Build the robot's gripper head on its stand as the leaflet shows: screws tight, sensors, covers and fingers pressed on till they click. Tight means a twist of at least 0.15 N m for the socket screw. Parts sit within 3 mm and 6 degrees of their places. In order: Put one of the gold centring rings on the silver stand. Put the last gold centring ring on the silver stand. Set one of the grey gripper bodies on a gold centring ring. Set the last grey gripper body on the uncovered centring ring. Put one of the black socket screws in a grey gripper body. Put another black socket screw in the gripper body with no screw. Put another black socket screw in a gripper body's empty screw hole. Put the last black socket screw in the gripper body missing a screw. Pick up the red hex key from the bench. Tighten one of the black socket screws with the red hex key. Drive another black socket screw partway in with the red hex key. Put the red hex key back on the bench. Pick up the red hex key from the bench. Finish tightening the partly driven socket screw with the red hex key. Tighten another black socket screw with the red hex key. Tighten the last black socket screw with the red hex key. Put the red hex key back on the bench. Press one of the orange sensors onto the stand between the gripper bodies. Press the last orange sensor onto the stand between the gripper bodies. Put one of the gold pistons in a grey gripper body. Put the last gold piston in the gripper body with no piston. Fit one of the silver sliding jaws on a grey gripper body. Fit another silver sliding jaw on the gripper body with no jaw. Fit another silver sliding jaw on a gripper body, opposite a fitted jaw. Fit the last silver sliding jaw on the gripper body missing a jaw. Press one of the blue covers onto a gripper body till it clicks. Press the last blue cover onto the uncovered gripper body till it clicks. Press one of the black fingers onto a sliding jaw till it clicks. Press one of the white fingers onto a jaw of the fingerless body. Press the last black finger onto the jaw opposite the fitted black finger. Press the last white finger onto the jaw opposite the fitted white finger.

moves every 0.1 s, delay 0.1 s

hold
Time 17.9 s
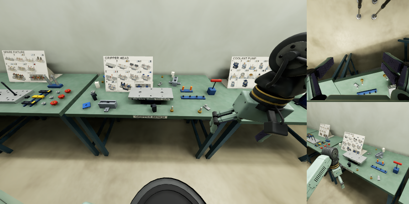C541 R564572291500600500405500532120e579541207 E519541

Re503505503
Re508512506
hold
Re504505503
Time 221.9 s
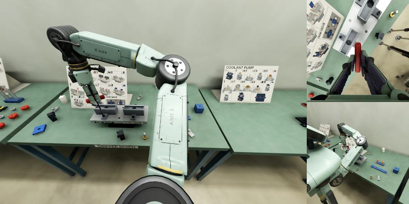C541 R427575343500600500540500408015e512535320 E501541

R500499500500524500500
R500496500500513500500
R500494500500500499500
R500494500501477499500
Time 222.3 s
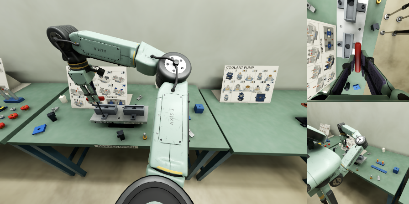C541 R427574343500600500510500400015e512533319 E501541

R500498500501457500500
R500500500500448500500e498519510
R501500500499445500500
R500500501500444499500e498511506
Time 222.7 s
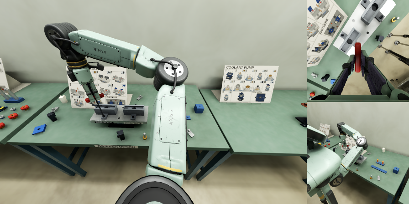C541 R427573343500600501566501425015e511537321 E501541

R500500500500444500500
R500500500500445500500
R500500500500445500500
R500500501500445499500e498503501
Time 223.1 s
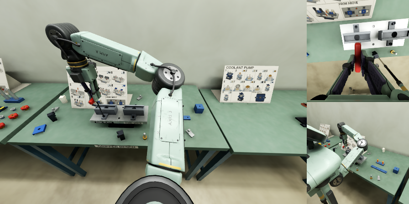C541 R427573343500600500600500509015e510544324 E501541

R500499500500446500500
R500499500500446500500e501499500
R500500501500445500500e501498499
R500500501500445500500e500500500
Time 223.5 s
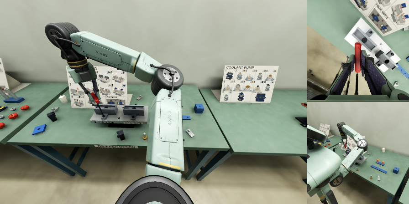C541 R427573343500600500569500572015e510544325 E501541

R500500500500445500500e501499499
R500500500500444500500
R500499500500444500500e500498499
R499499500500445500500
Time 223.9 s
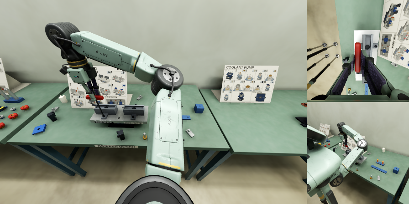C541 R427573343500600500495500600015e510544325 E501541

R500499500500445500500e499502501
R500500500500445500500e501497499
R500500500500445500500
R499500499500444500500e500498499
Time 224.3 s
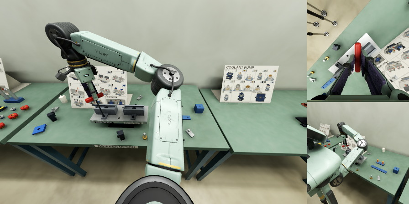C541 R427572343500600500417500556015e509544325 E501541

R499500500500445500500
R500499500500445500500e500498499
R500500499500446500500e501497499
R500500499501445500500e500500500
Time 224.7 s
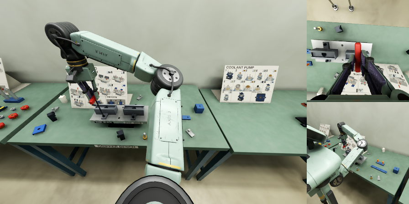C541 R427573343500600500403500477015e509544324 E501541

R500500500500449500500e501498499
R500501500500468500500
R500502500500488500500
R500505500
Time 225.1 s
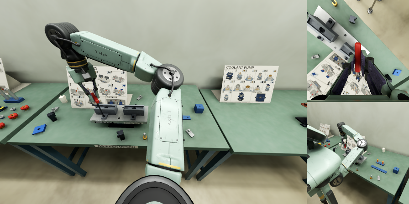C541 R427573343500600500425500434015e510543324 E501541

R500505500
R500503500500500500500
hold
hold
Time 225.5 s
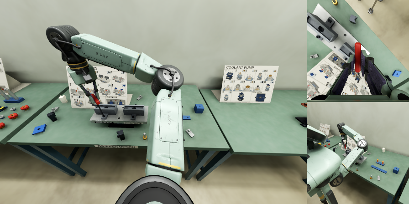C541 R427574343500600500425500434015e510544325 E501541

R500500500500522500500
R500500500500544500500
R500500500500553500500e504482492
R500500500500553500500
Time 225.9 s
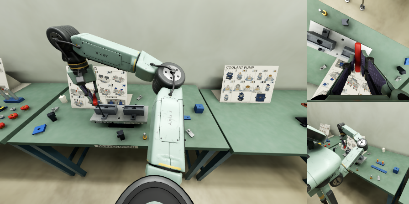C541 R427575343500600500405500469015e510542324 E501541

R500500500500554500500
R500500500500553500500e501495497
R501500500500554500500
R501500500500554500500e501499499
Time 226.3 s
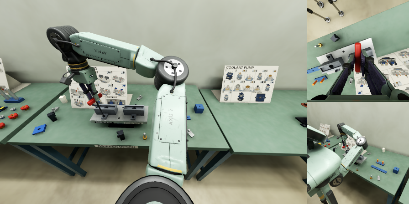C541 R427575343500600500417500556015e512535320 E501541

R501500500500553500500e501501500
R500500500500553500500e499502502
R500500500500555500500e500500500
R500500500500555500500e500501501
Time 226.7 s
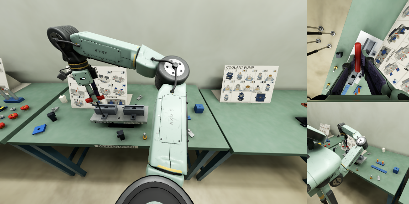C541 R427575343500600500472500596015e512536320 E501541

R500500500500554500500e500500500
R500500500500553500500e500501501
R501500500500554500500e501500500
R501500500500555500500e501497498
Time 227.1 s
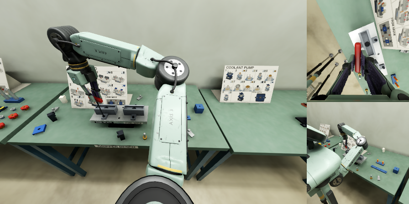C541 R427575343500600500550500587015e512536321 E501541

R500500500500554500500e500499499
R500500499501554499500e499499499
R500500500500554499500e499501501
R500500500500554500500e500499500
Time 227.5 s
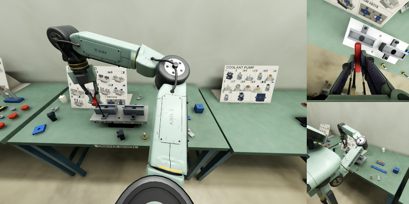C541 R427575343500600500597500524015e512536320 E501541

R500500500500553500500e500501501
R500500499501554500500e500499500
R500500500500555499500e499501501
R500500500500555500500
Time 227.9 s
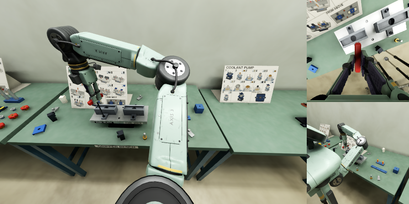C541 R427575343500600500579500439015e512536321 E501541

R500500500500554500500e500496498
R500500500501552500500e499499500
R499500500500539499500
R500499501500525499500
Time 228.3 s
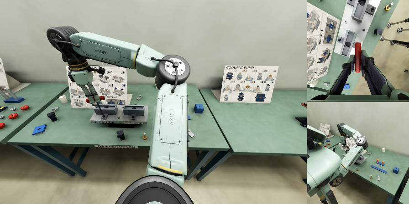C541 R427575343500600500525500403015e512535320 E501541

R500496500500512500500
R501493500500501500500
R500494500501478500500
R500498500501456500500
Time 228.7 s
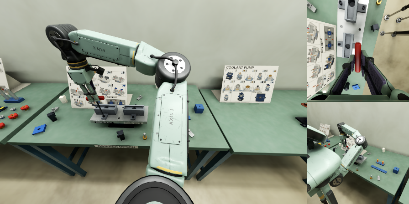C541 R427573343500600500515500401015e512533319 E501541

R500501500500446499500e497519510
R501500500499445499500
R500500500500446500500e497511506
R500500500500446500500
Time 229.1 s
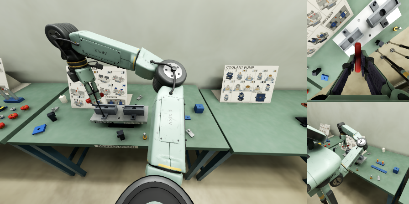C541 R427573343500600500580500440015e511539322 E501541

R500500500500444500500
R500500501500445500500
R501500501500446500500e500501501
R500499500500446500500
